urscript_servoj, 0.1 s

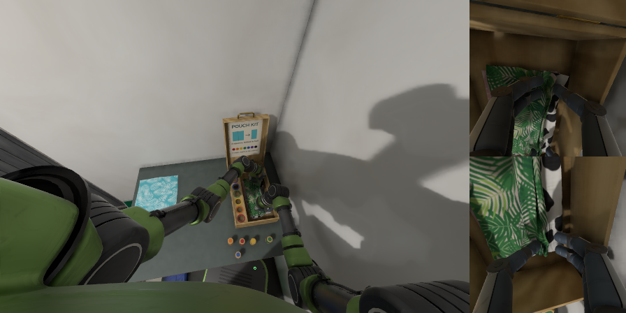R joints -16 -1 85 29 -87 84, 425 -93 40, 6 -18 -98, 34 -92 19, 21, tips 0 -19 145, 12 18 147, -12 19 146. L joints -16 26 44 55 -49 96, 606 -24 40, 7 -18 -98, 34 -92 19, 14, tips 0 16 145, 12 -15 146, -12 -15 146. Torso joints 780. Base. Camera 105 15 976, 56 12 -82, 22 -98 0
servoj([-0.2847, -0.0175, 1.4833, 0.5059, -1.5129, 1.4581]) # right
rq_move(213) # right
set_thumb([0.000, -0.019, 0.145]) # right
set_index([0.012, 0.018, 0.147]) # right
set_middle([-0.012, 0.019, 0.146]) # right
servoj([-0.2802, 0.4483, 0.7704, 0.9673, -0.8611, 1.6786]) # left
rq_move(227) # left
set_thumb([0.000, 0.016, 0.145]) # left
set_index([0.012, -0.015, 0.146]) # left
set_middle([-0.012, -0.015, 0.146]) # left
set_torso([0.780])
set_base([0.000, 0.000, 0.0000])

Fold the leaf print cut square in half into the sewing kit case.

servoj([-0.3280, -0.0263, 1.5199, 0.4017, -1.5083, 1.5147]) # right
rq_move(214) # right
set_thumb([0.000, -0.020, 0.145]) # right
set_middle([-0.012, 0.018, 0.146]) # right
servoj([-0.2602, 0.4271, 0.7866, 1.0991, -0.8674, 1.5755]) # left
set_index([0.012, -0.014, 0.146]) # left
set_middle([-0.012, -0.016, 0.146]) # left
set_base([0.000, 0.000, -0.0004])
